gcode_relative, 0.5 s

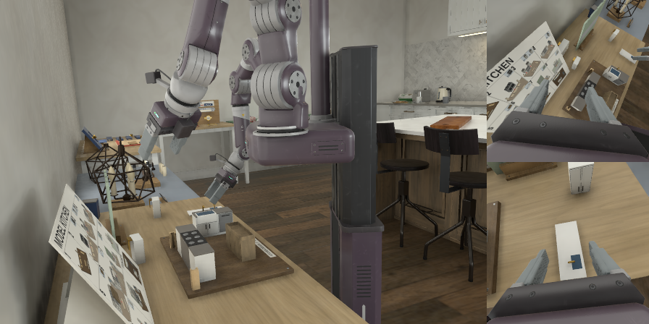R 326 -359 863, 61 23 -75, 36 -93 1, 78. L 329 267 1155, 51 -42 -75, -64 -77 0, 71. Base. Camera 88 1094 1276, 7 -98 -19, -100 -6 -5

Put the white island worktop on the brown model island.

T1 G91 G1 X15.6 Y4.9 Z-23.5 A0.5 B0.1 C-0.5 S78.1
T2 G91 G1 X-0.3 Y0.1 Z0.1
